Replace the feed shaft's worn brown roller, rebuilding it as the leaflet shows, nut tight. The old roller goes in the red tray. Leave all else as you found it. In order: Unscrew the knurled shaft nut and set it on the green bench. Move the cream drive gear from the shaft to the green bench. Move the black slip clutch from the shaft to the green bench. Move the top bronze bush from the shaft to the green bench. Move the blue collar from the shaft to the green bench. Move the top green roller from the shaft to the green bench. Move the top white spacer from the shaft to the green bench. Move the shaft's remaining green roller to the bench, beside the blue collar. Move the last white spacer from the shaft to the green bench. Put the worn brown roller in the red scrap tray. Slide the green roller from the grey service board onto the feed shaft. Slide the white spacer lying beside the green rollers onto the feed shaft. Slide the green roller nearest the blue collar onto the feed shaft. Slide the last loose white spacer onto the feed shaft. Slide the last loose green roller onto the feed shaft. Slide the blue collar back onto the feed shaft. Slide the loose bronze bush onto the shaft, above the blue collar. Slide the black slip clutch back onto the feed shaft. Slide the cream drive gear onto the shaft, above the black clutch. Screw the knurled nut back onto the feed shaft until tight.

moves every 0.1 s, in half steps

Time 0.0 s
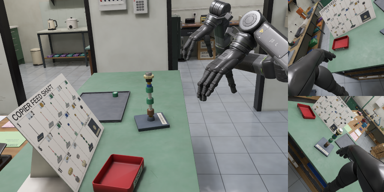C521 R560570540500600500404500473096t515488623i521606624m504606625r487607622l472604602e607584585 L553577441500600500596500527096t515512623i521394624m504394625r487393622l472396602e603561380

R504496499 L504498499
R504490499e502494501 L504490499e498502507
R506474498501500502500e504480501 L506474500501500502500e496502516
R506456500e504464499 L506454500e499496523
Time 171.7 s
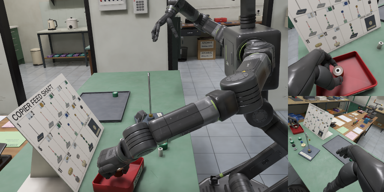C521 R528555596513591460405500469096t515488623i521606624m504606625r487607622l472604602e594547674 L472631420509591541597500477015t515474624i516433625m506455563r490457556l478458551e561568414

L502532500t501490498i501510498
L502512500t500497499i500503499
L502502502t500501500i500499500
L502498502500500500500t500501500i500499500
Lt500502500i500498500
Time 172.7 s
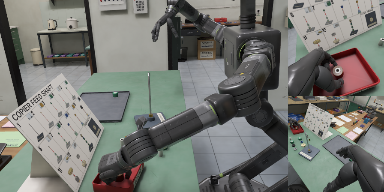C521 R528555596513591460405500469096t515488623i521606624m504606625r487607622l472604602e594547674 L472634419509591541597500477025t515481624i515426625m506456568r490458558l478460553e561570415

Lm500500506r500501507l501500505
Ll501501504
Ll501500504
Lm500500501l500500502
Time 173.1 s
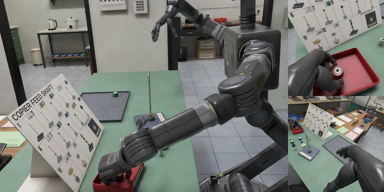C521 R528555596513591460405500469096t515488623i521606624m504606625r487607622l472604602e594547674 L472634419509591541597500477026t515482624i515425625m506457574r490459565l479461559e561570415

Lr500500501
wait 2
L500482502
L502462502
L507432505
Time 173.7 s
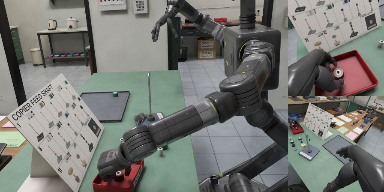C521 R528555596513591460405500469096t515488623i521606624m504606625r487607622l472604602e594547674 L472630420509591541597500477026t515482624i515425625m506457574r490459566l479461559e561569414

L518414514
L539422532
L559442552
L577470568
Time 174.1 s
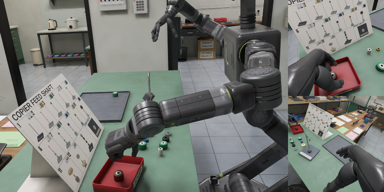C521 R528555596513591460405500469096t515488623i521606624m504606625r487607622l472604602e594547674 L480617426509591541597500478026t515482624i515424625m506457574r490459566l479461559e572563409

L583486575
L587496578
L589498578
L585500577
